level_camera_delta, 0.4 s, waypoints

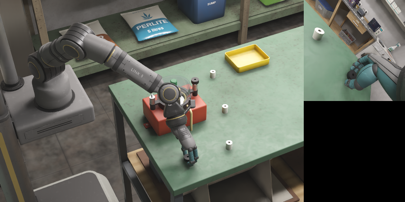R 58 1161 1079, 0 100 0, 41 0 -91, 28, tips 13 18 104, 20 58 105, 5 58 105. Base. Camera 1173, -3 65 76, 100 5 0

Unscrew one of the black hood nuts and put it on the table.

R500485500500500500502t500500500i500503500m500500500 B500500500
